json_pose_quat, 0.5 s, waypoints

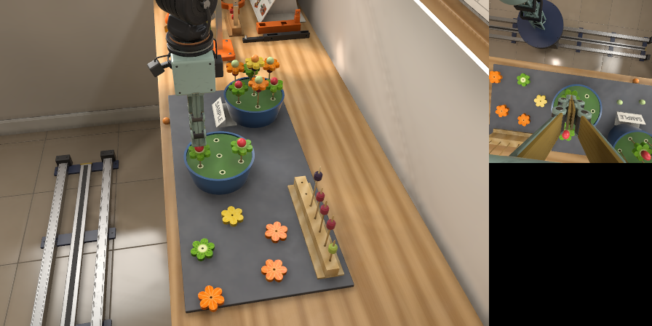R 560 403 971, 0 0 -100, 0 100 0, 0. Camera 534 -356 1648, 12 69 -71, 99 -17 1
{"arm": {"position": [0.560, 0.403, 0.971], "rotation": [0.002, 0.000, -1.000, 0.002], "gripper": 0.000}}

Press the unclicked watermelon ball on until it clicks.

{"arm": {"position": [0.559, 0.403, 0.957], "rotation": [0.001, 0.000, -1.000, 0.001]}}
